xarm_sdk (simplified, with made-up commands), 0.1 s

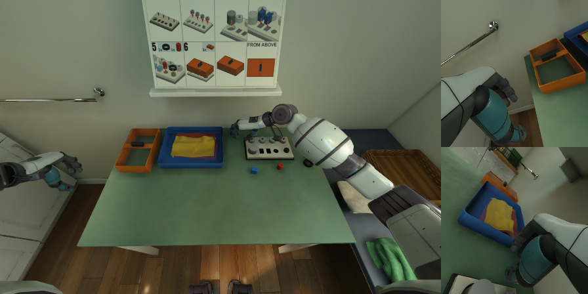R 715 -109 81, 20 15 -97, 24 95 20, 30, tips 22 33 153, 30 83 155, 6 83 154. L 440 548 161, -1 0 -100, -97 -26 1, 56, tips 22 -19 154, 30 -96 155, 6 -96 155. Base. Head 0 52. Camera 170 0 693, 61 0 -79, 0 -100 0
right.set_servo_cartesian([714.7, -109.3, 80.7, 168.3, 8.9, 163.9])
right.set_gripper_position(217)
right.move_thumb(21.9, 32.5, 153.0)
right.move_index(29.8, 83.1, 154.5)
right.move_middle(5.8, 83.4, 154.3)
left.set_servo_cartesian([439.7, 548.3, 161.1, 179.3, -0.1, -75.1])
left.set_gripper_position(403)
left.move_thumb(21.7, -19.1, 153.6)
left.move_index(29.7, -96.2, 154.6)
left.move_middle(6.0, -95.8, 154.6)
base.move(0.0, 0.0, 0.0)
head.move(-0.1, 52.1)

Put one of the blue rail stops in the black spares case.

right.set_servo_cartesian([731.4, -97.6, 76.9, 166.4, 10.6, 172.0])
right.set_gripper_position(226)
right.move_thumb(21.0, 32.0, 152.7)
right.move_index(29.8, 83.3, 154.1)
right.move_middle(5.8, 84.4, 154.2)
left.set_servo_cartesian([439.7, 548.4, 160.9, 179.3, -0.1, -75.1])
left.move_thumb(21.8, -19.2, 153.6)
left.move_index(29.7, -96.4, 154.6)
left.move_middle(6.2, -95.2, 154.5)
